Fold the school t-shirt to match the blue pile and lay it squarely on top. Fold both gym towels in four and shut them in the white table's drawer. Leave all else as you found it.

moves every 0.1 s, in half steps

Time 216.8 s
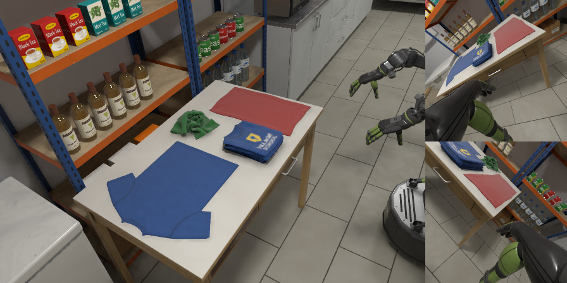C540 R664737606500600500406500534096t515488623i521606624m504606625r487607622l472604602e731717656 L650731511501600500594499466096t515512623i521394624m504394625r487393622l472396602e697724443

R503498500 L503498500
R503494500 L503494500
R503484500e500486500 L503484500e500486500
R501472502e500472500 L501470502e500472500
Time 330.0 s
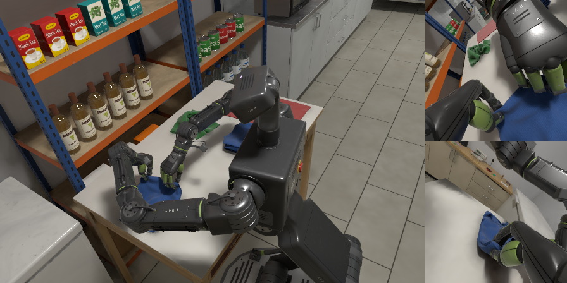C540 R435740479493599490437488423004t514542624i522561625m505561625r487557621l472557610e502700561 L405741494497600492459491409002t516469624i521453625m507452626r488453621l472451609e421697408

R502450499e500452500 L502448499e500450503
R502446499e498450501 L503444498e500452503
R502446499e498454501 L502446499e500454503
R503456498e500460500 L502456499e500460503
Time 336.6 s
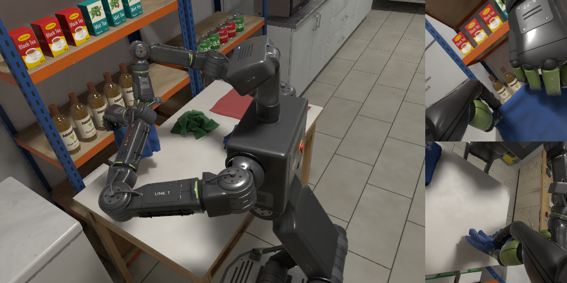C540 R410674523458588523538540417003t518543624i522561625m505561624r487556621l472557610e484648549 L390675496459586530573550454001t512467623i522452625m505450627r488452622l472452609e418666396

hold
hold
hold
hold
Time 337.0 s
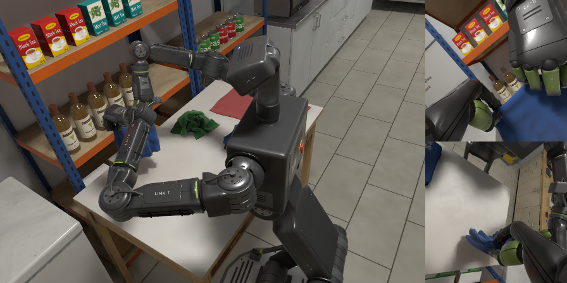C540 R410674523458588523538540417003t518543624i522561625m505561624r487556621l472557610e484648549 L390675496459586530573550454001t512467623i522452625m505450627r488452622l472452609e418666396

hold
hold
hold
hold
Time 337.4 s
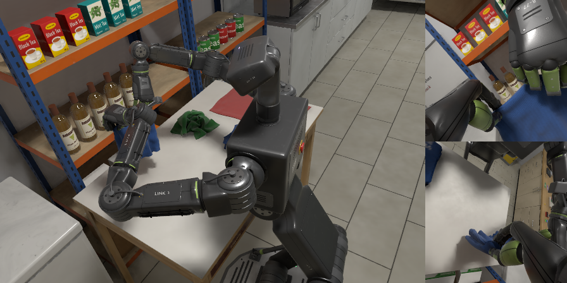C540 R410674523458588523538540417003t518543624i522561625m505561624r487556621l472557610e484648549 L390675496459586530573550454001t512467623i522452625m505450627r488452622l472452609e418666396

hold
hold
hold
hold
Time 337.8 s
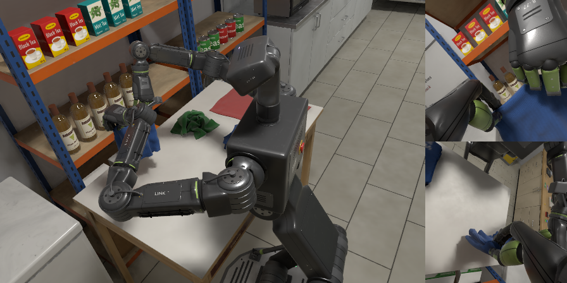C540 R410674523458588523538540417003t518543624i522561625m505561624r487556621l472557610e484648549 L390675496459586530573550454001t512467623i522452625m505450627r488452622l472452609e418666396

hold
hold
hold
hold
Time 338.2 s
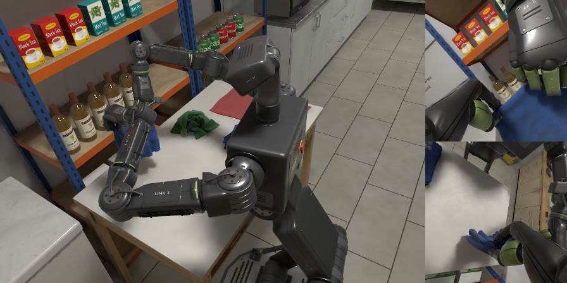C540 R410674523458588523538540417003t518543624i522561625m505561624r487556621l472557610e484648549 L390675496459586530573550454001t512467623i522452625m505450627r488452622l472452609e418666396

hold
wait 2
B499499500
B497495500
B492488500
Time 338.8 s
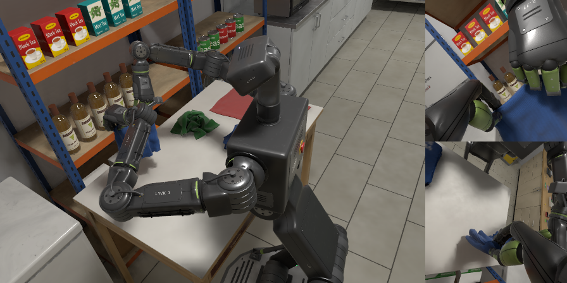C540 R411674524458588524538541417003t518543624i522561625m505561624r487556621l472557610e485648549 L391675496460586530573550454001t512467623i522452625m505450627r488452622l472452609e419666396

B487480501
B481473501
B477466501
B473460500
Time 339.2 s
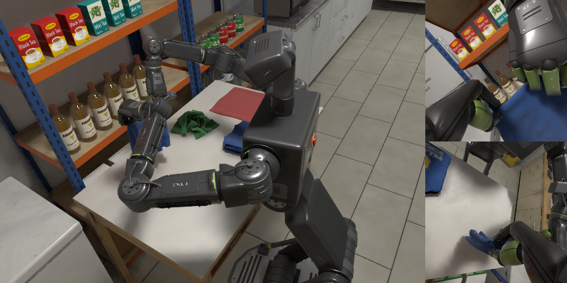C540 R424674532458588523538541417003t518543624i522561625m505561624r487556621l472557610e496648556 L404675504459586530573550454001t512467623i522452625m505450627r488452622l472452609e430666403

B469455501
B466450501
B464446501
B462444501
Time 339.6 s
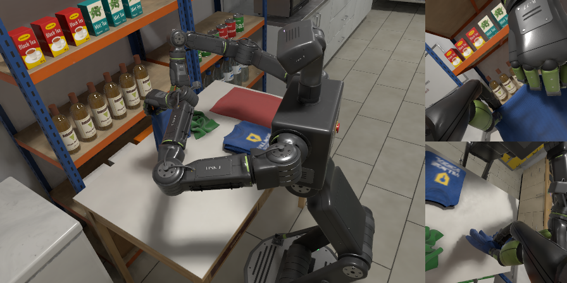C540 R446674545458588523538541417003t518543624i522561625m505561624r487556621l472557610e517648570 L426675518459586530573550454001t512467623i522452625m505450627r488452622l472452609e451666416

B461443501
B461442501
B461442502
B462443502
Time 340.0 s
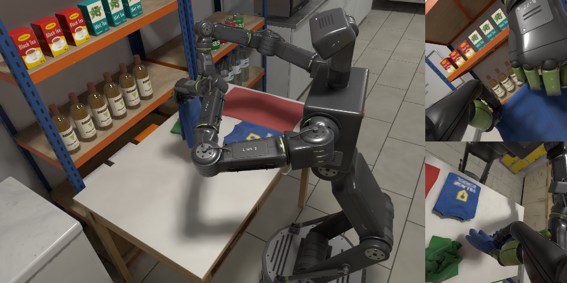C540 R471674562458588523539540417003t518543624i522561625m505561624r487556621l472557610e542648586 L452675534459586529573550454001t512467623i522452625m505450627r488452622l472452609e477666432

B464446501
B466450501
B469455501
B472460501
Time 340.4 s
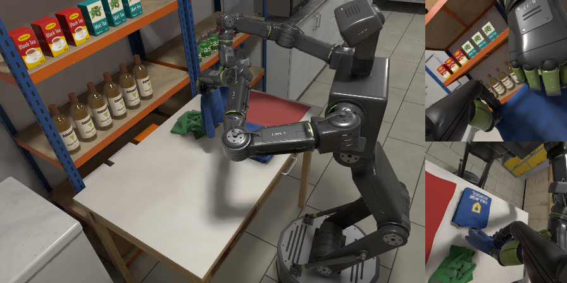C540 R492674575457588523539540417003t518543624i522561625m505561624r487556621l472557610e563648600 L473675548459586529573550454001t512467623i522452625m505450627r488452622l472452609e499666446

Ri498481493 B477465501
B481472501
B486479500
B491487500
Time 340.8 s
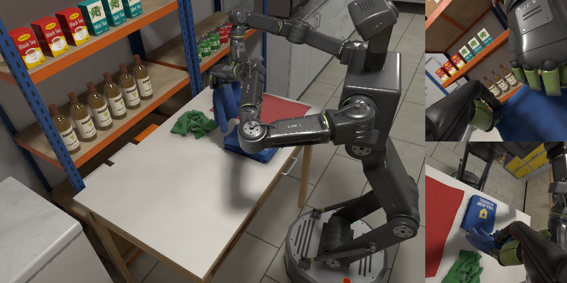C540 R504674583457588523539540417003t518543624i520561625m505561624r487556621l472557610e576648608 L484675555459586529573550455001t512467623i522452625m505450627r488452622l472452609e512666454

B496494500
hold
hold
hold
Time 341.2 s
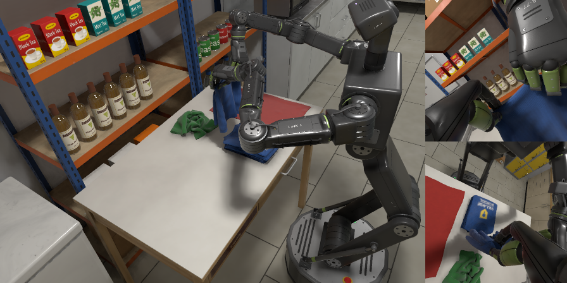C540 R503674582458588523539541418003t518543624i520561625m505561624r487556621l472557610e577648609 L484675555459586529574550455001t512467623i522452625m505450627r488452622l472452609e514666455

hold
hold
hold
hold
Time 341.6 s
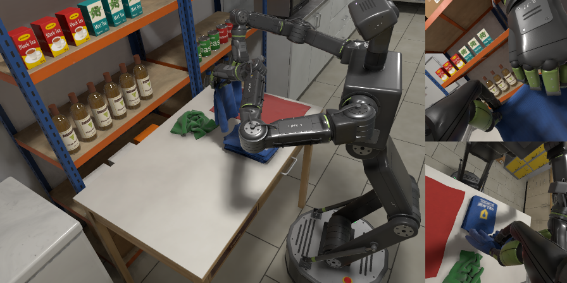C540 R504674583457588523539540417003t518543624i520561625m505561624r487556621l472557610e578648609 L485675555459586529573550455001t512467623i522452625m505450627r488452622l472452609e514666455

hold
R500498497500500500500
R503498498
hold
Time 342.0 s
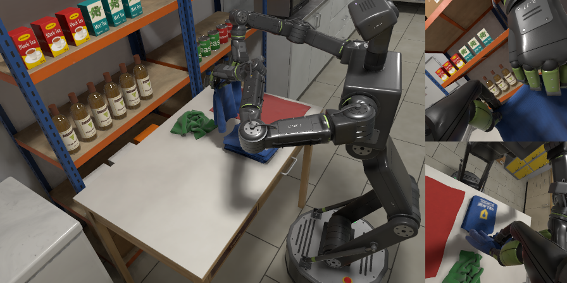C540 R504674582457588523540540418003t518543624i520561625m505561624r487556621l472557610e577648609 L485675555459586529574550455001t512467623i522452625m505450627r488452622l472452609e514666455

hold
hold
hold
hold
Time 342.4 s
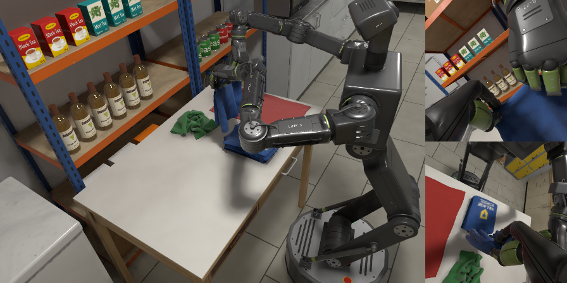C540 R504674583457588523540540418003t518543624i520561625m505561624r487556621l472557610e578649609 L485675555459586529574550455001t512467623i522452625m505450627r488452622l472452609e514666455

hold
hold
hold
hold
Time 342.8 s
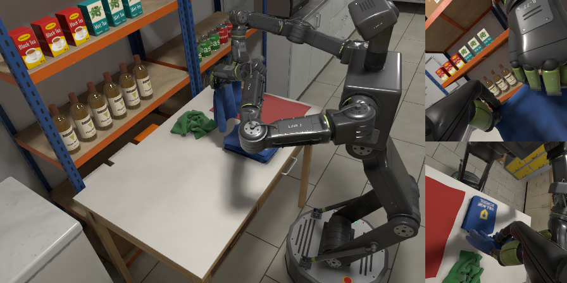C540 R504674583457588523540540418003t518543624i520561625m505561624r487556621l472557610e578649609 L485675555459586529574550455001t512467623i522452625m505450627r488452622l472452609e514666455

hold
hold
hold
hold
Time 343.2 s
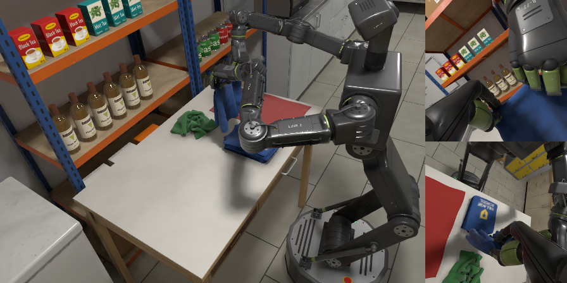C540 R504674583457588523540540418003t518543624i520561625m505561624r487556621l472557610e578649609 L485675555459586529574550455001t512467623i522452625m505450627r488452622l472452609e514666455

hold
hold
hold
hold
